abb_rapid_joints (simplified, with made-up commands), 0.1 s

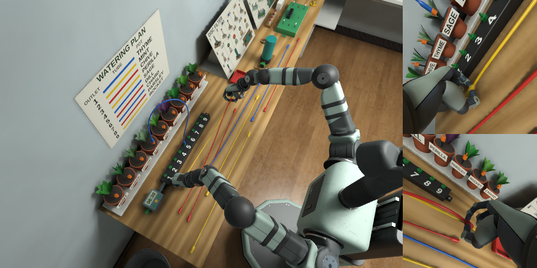R joints 138 32 13 84 23 -23 -20, 596 -339 115, -13 19 -97, 97 -19 -16, 1, tips 13 29 90, 20 46 92, 6 38 53, -8 35 47. L joints 117 2 31 79 38 0 -11, 627 127 10, -4 15 -99, -100 -4 4, 1, tips 14 -28 89, 16 -47 91, 6 -38 53, -8 -36 47. Torso joints 637. Base. Camera 371 397 1151, 23 -42 -88, -89 -46 -1
T_ROB_R: MoveAbsJ [138.1,32.1,13.2,83.7,23.0,-23.0,-20.2], v10, fine, tool0;
T_ROB_R: g_MoveTo 0.8;
T_ROB_R: Set_thumb [12.9,28.8,89.8];
T_ROB_R: Set_index [20.4,46.4,92.0];
T_ROB_R: Set_middle [5.7,37.9,52.5];
T_ROB_R: Set_ring [-8.3,35.3,47.3];
T_ROB_L: MoveAbsJ [116.8,1.9,31.0,79.4,38.3,0.2,-10.6], v10, fine, tool0;
T_ROB_L: g_MoveTo 1.5;
T_ROB_L: Set_thumb [14.4,-28.4,89.4];
T_ROB_L: Set_index [15.6,-47.0,91.2];
T_ROB_L: Set_middle [5.5,-37.9,52.7];
T_ROB_L: Set_ring [-8.1,-35.6,47.3];
Set_torso [636.8];
Set_base [0.0,0.0,0.0];

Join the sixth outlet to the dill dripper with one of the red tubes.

T_ROB_R: MoveAbsJ [137.9,32.2,13.3,83.8,22.9,-22.8,-20.2], v10, fine, tool0;
T_ROB_R: g_MoveTo 0.0;
T_ROB_R: Set_thumb [15.8,37.9,85.9];
T_ROB_R: Set_index [17.6,37.6,86.7];
T_ROB_R: Set_middle [5.8,38.0,52.5];
T_ROB_R: Set_ring [-8.3,35.4,47.2];
T_ROB_L: MoveAbsJ [116.1,3.4,33.0,79.1,39.7,0.5,-9.9], v80, fine, tool0;
T_ROB_L: g_MoveTo 0.0;
T_ROB_L: Set_thumb [15.7,-36.4,86.1];
T_ROB_L: Set_index [17.3,-38.1,86.1];
T_ROB_L: Set_middle [5.5,-38.0,52.6];
T_ROB_L: Set_ring [-8.1,-35.7,47.3];
Set_torso [638.6];
Set_base [0.2,0.1,0.0];
